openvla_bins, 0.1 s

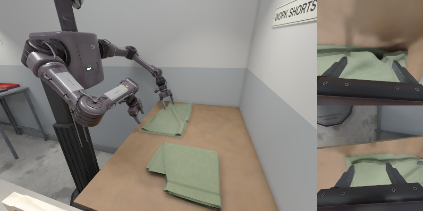R -117 76 968, 29 70 65, 20 -71 68, 75. L 90 -6 1250, 36 93 11, 65 -33 68, 110. Base. Camera 538, -4 -91 -40

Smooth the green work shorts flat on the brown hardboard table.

128 128 128 128 128 128 173 127 124 125 128 126 127 255 128 128 128
